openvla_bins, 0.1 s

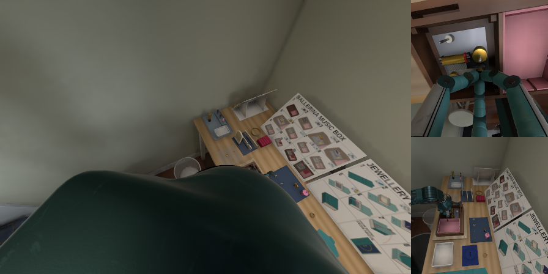R 224 255 745, -1 48 88, -23 85 -47, 5, tips 0 -10 153, 10 6 153, -9 5 152. Base. Camera 1607, 0 -48 -88

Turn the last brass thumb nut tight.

128 128 129 129 119 111 8 128 128 128 128 128 128 128 128 128 128 128 128
